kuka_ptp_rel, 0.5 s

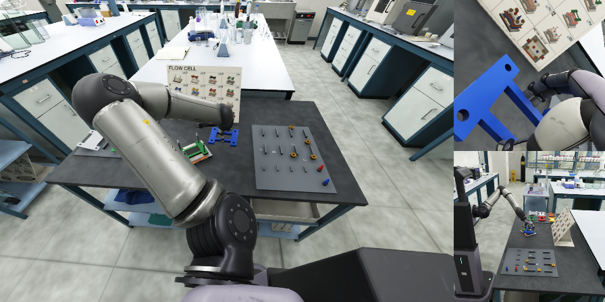R joints 129 22 -87 122 110 -35 -75, 105 -582 133, -1 0 -100, -7 -100 0, 51, tips 13 6 105, 20 70 105, 6 70 105, -8 36 47. Torso joints 714. Base. Head -86 49. Camera 56 -81 604, 5 -66 -75, -100 -7 0

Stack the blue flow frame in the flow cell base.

PTP_REL {A1 0.05, A2 -3.76, A3 5.31, A4 -3.65, A5 -1.17, A6 -5.59, A7 -9.62}
GRIP(36.4)
